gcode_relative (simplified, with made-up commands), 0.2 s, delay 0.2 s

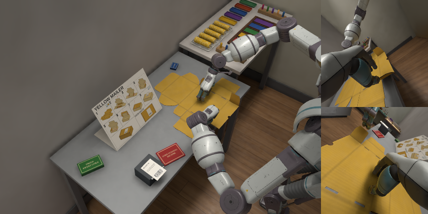R 701 -169 24, 8 0 -100, 16 99 1, 44, tips 22 25 153, 30 90 154, 6 90 155. L 573 49 95, 9 -35 -93, 14 93 -34, 28, tips 21 -34 153, 30 -82 155, 6 -82 154. Base. Camera 242 1212 1528, 33 -57 -75, -87 -50 0

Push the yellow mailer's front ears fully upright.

T1 G91 G1 X0.0 Y0.0 Z0.0 A0.0 B0.0 C0.0 S44.6
T2 G91 G1 X-2.2 Y-10.8 Z-1.9 A0.0 B0.0 C0.0 S25.9
T2 M100 (index) 0.0 1.1 0.0
T2 M100 (middle) 0.0 1.1 -0.1
